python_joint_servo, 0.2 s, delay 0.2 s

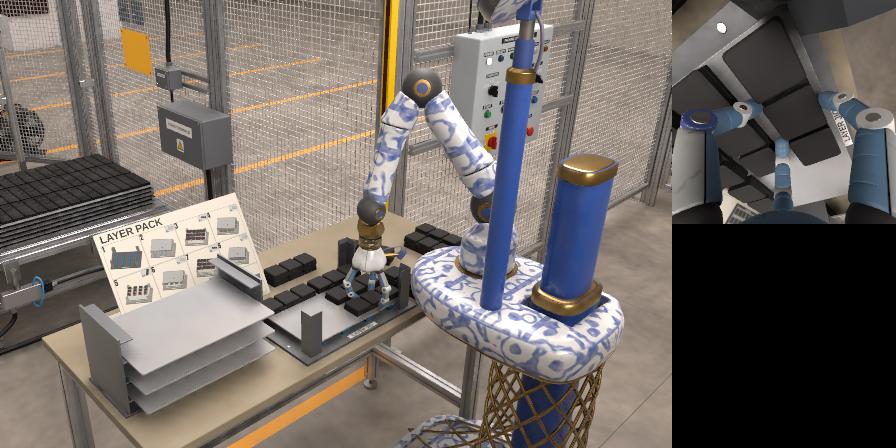R joints -19 31 24 138 -44 17 -38, 287 199 833, 0 0 -100, -51 86 0, 62, tips 0 -35 145, 43 24 147, -30 15 145. Torso joints 554. Base. Camera -773 1329 1773, 66 -62 -43, -68 -73 1
arm.servo_j([-0.324, 0.543, 0.427, 2.416, -0.776, 0.305, -0.656])
arm.gripper.move(0.062)
arm.move_thumb(0.000, -0.035, 0.145)
arm.move_index(0.043, 0.024, 0.147)
arm.move_middle(-0.030, 0.015, 0.145)
torso.move(0.554)
base.move(0.000, 0.000, 0.000)

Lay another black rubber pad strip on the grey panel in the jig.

arm.servo_j([-0.093, 0.399, 0.645, 2.437, -0.583, 0.438, -0.841])
arm.gripper.move(0.084)
arm.move_thumb(0.000, -0.048, 0.146)
arm.move_index(0.046, 0.027, 0.146)
arm.move_middle(-0.042, 0.024, 0.146)
